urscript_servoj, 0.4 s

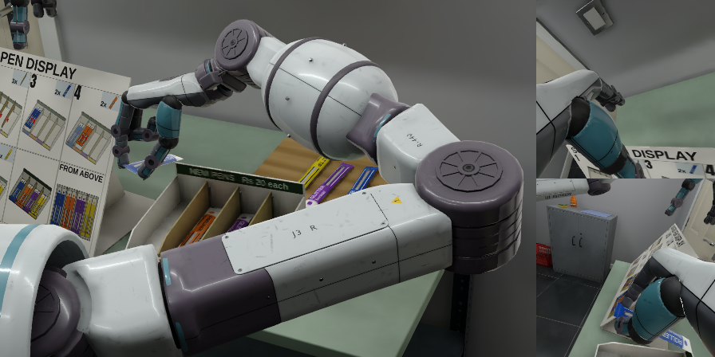R joints -28 107 74 118 142 -57 -28, 574 -196 173, -26 35 -90, 42 88 23, 7, tips 21 39 153, 24 77 154, 9 55 79. L joints 142 28 -73 96 72 -98 64, 783 6 321, 0 0 -100, -100 0 0, 119, tips 22 14 152, 30 -130 154, 6 -130 154. Torso joints 271. Base. Camera -589 -543 852, 85 10 -52, 9 -99 -5
servoj([-0.4888, 1.8591, 1.2879, 2.0536, 2.4786, -0.9876, -0.4810]) # right
rq_move(241) # right
set_thumb([0.021, 0.039, 0.153]) # right
set_index([0.024, 0.077, 0.154]) # right
set_middle([0.009, 0.055, 0.079]) # right
servoj([2.4865, 0.4899, -1.2758, 1.6761, 1.2577, -1.7131, 1.1157]) # left
rq_move(0) # left
set_thumb([0.022, 0.014, 0.152]) # left
set_index([0.030, -0.130, 0.154]) # left
set_middle([0.006, -0.130, 0.154]) # left
set_torso([0.271])
set_base([0.000, 0.000, 0.0000])

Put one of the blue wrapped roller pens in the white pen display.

servoj([-0.5304, 1.8420, 1.2309, 2.0882, 2.4160, -0.9157, -0.5199]) # right
rq_move(255) # right
set_thumb([0.022, 0.052, 0.149]) # right
set_index([0.025, 0.065, 0.151]) # right
set_base([0.000, 0.000, 0.0003])
